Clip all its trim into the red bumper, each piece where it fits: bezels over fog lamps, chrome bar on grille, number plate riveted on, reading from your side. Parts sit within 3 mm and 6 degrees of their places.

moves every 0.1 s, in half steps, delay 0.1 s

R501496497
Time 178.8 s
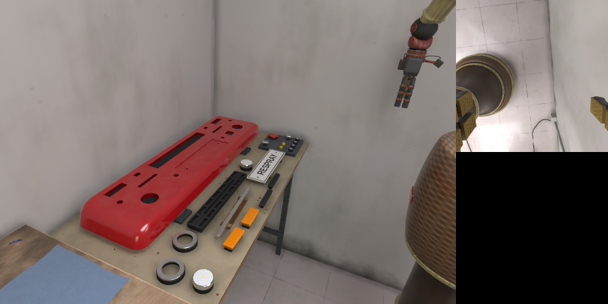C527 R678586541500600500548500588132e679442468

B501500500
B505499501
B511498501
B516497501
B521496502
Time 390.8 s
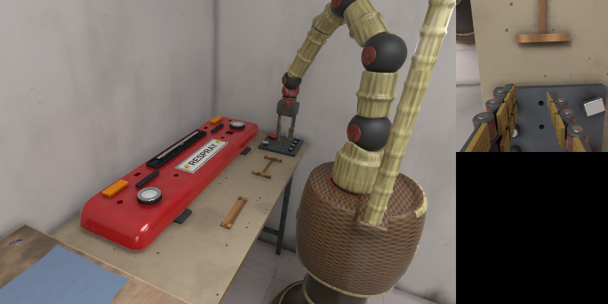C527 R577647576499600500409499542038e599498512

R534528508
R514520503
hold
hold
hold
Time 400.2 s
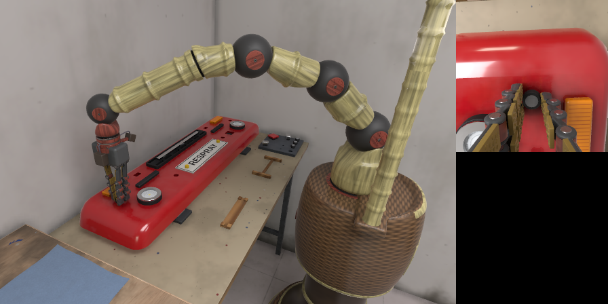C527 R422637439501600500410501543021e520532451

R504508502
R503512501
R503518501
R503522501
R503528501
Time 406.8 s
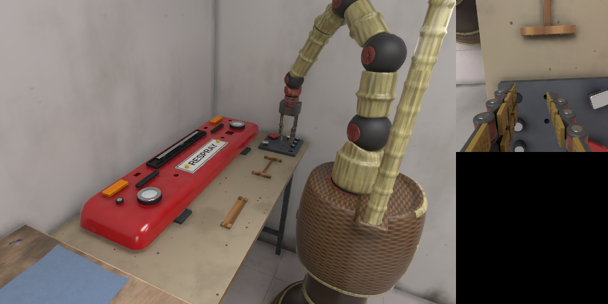C527 R578645579499600499410500543037e598498512

R558520553
R537524533
R518520516
R506508505
R501498502
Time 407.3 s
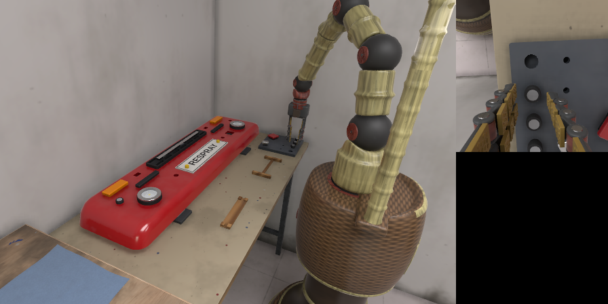C527 R589651589500600499409500542037e602503521

hold
hold
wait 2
R499496496
hold
hold
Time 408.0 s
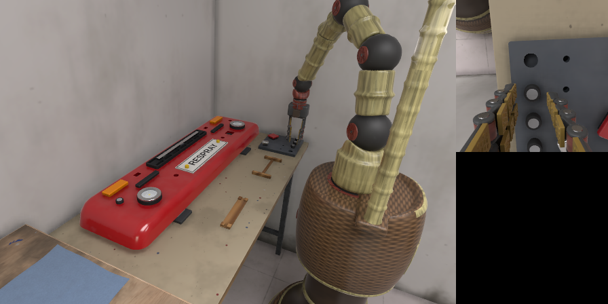C527 R588651589500600500409500543037e602503521

hold
R499504498
R499512498
R501518497
R502520496
R502516496
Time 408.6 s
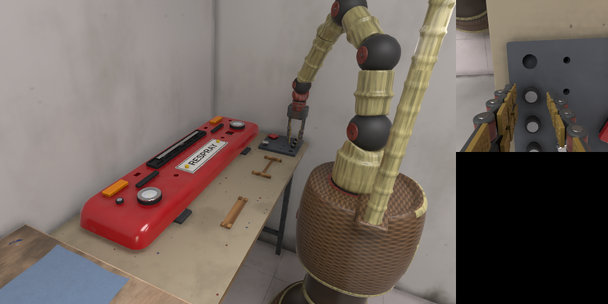C527 R588654589500600500409500543037e602505523

R501510497
hold
hold
hold
hold
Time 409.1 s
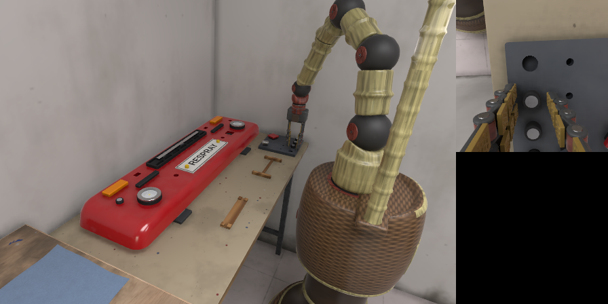C527 R588657589500600500409500543037e601506525

R502498499501500502462
hold
hold
hold
hold
R501496497
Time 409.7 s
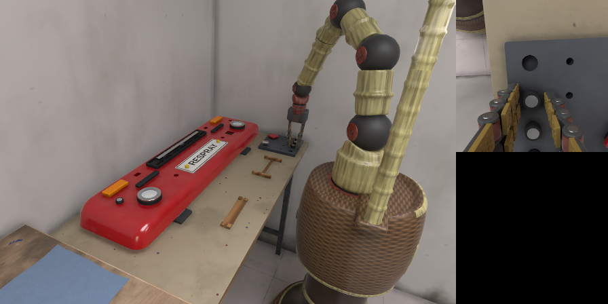C527 R588657589500600500410500543023e602506525

hold
hold
hold
hold
R501492497
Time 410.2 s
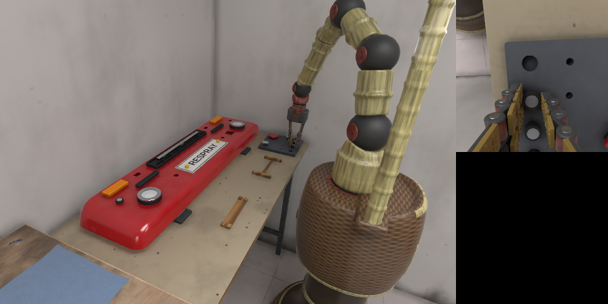C527 R588657589500600500410500543021e602506525

R499476496
R495458493
R474448476
R451450456
R431458441
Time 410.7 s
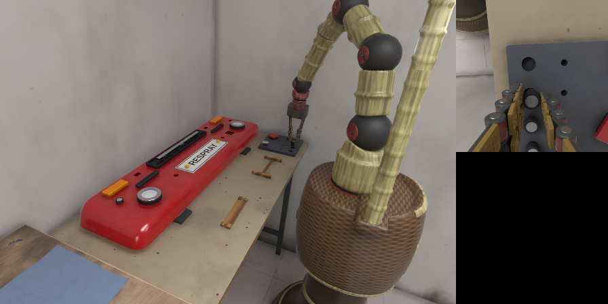C527 R585649586500600501410499543021e600500516

R422470435
R419478431
R418478430
R418476430
R418476430
